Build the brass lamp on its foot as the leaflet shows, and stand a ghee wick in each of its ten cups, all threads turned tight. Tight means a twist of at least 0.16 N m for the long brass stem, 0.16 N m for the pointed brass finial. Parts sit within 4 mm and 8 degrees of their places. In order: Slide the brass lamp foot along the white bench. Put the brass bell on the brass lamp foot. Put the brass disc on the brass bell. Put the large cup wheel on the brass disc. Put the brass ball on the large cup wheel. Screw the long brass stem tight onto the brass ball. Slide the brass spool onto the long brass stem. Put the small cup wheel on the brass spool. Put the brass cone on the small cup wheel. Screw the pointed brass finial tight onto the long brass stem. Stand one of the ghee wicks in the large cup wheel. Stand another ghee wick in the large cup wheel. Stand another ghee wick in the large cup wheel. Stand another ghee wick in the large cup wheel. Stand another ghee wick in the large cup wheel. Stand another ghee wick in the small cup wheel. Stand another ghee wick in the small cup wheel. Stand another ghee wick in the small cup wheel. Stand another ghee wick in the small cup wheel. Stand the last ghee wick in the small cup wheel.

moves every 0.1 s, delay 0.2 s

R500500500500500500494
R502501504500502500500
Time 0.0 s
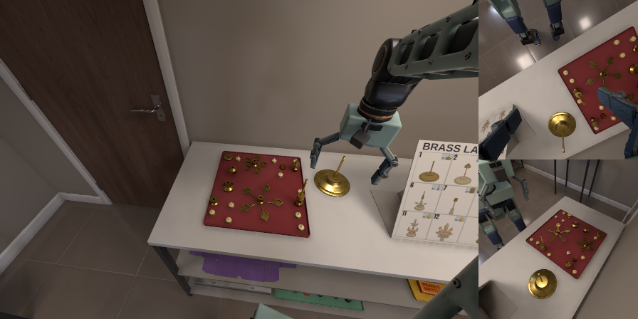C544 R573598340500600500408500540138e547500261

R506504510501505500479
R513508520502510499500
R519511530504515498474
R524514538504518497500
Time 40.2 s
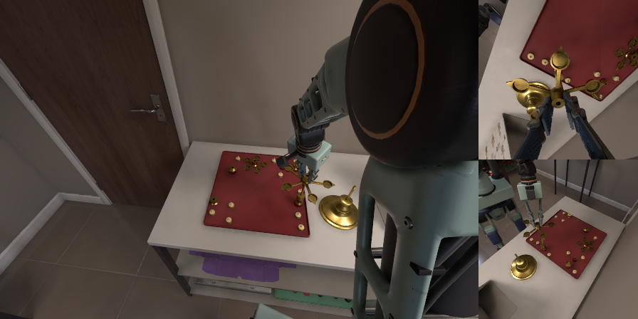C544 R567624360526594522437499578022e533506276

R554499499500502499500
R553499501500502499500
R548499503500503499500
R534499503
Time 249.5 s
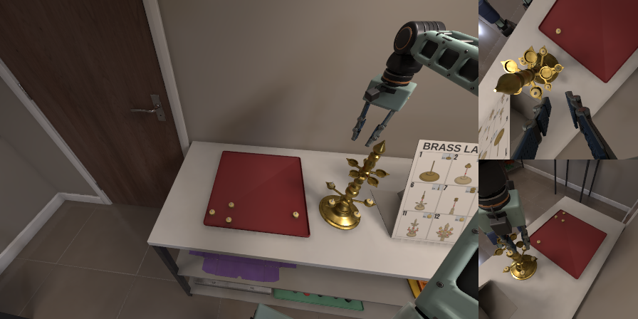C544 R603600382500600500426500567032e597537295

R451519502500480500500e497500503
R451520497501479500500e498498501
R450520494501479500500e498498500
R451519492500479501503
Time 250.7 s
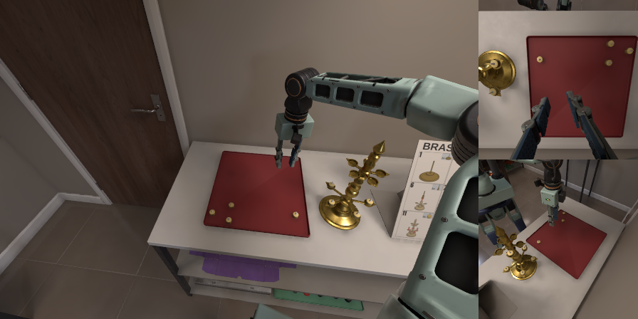C544 R538627375501600501403501475035e589540305

R453521486500479500500
R453521486500479501500
R454521487500479501500
R454522487500480500500e478515519
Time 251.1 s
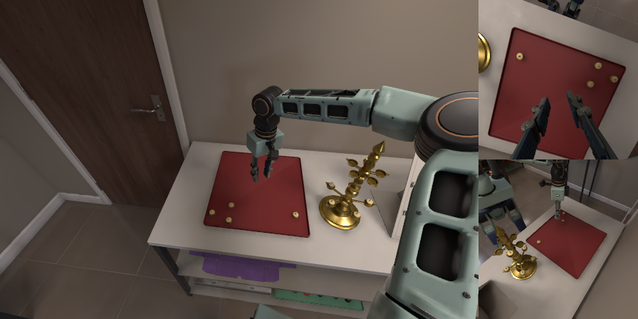C544 R520635370501600501414501449035e582544313

R454523487500479500500e476518520
R453524487500479501500e473518519
R454525487500479501500e471518518
R456525487500480500500e470518516
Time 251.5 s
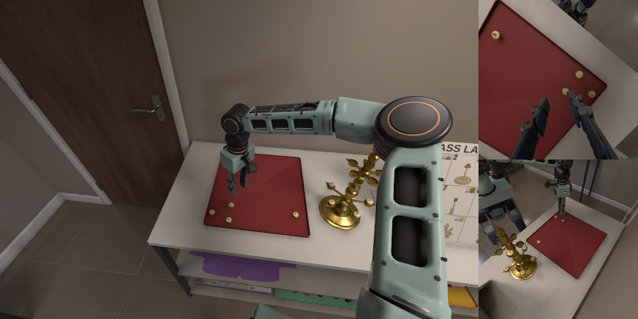C544 R500645365501600501434501425038e571551321

R459526488500481500500e471519514
R466524490500483501500e476518511
R478518494500488501500e485514507
R490512498501493500500e493509504
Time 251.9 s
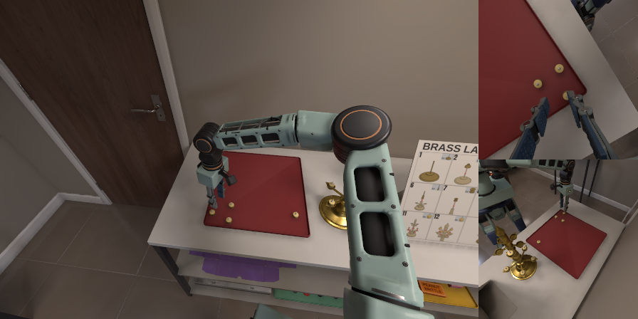C544 R481657360501600500461500408038e558560328

R497508499e498505502
R498504499500498501500
R499502499
hold
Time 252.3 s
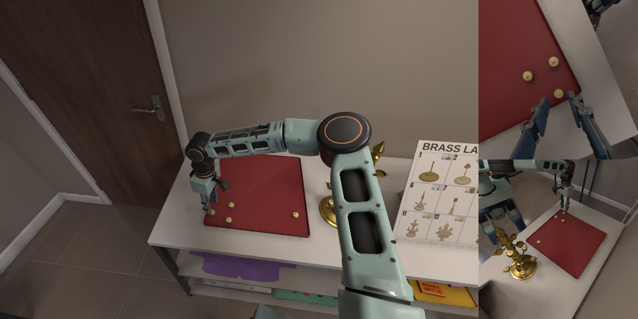C544 R479660359501600501465501406038e555563329

hold
R500505500
R500511500
R500517500
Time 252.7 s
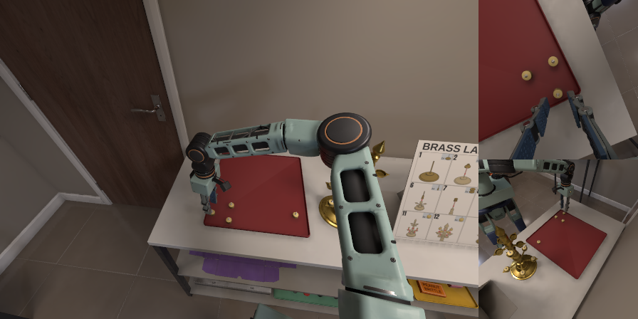C544 R479661359500600501466501406038e555563329

R500519500
R500517500
R500513500
R501508500
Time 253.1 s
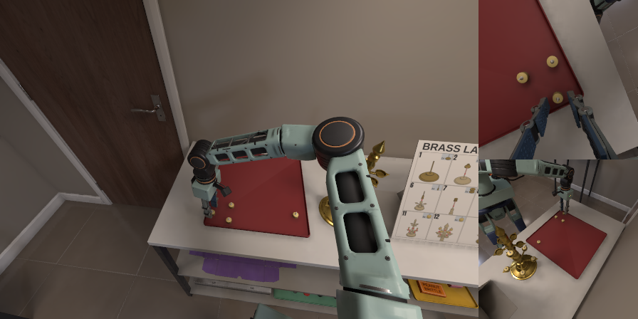C544 R479669359500600501466501406038e554567330

hold
hold
R500500500500500500482
hold
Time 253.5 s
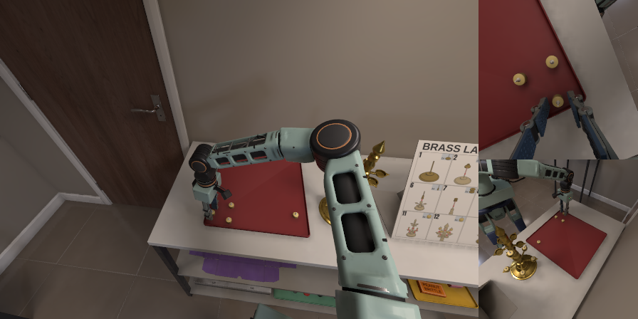C544 R479671359500600501466501406038e554568331

hold
hold
R500500500500500500497
hold
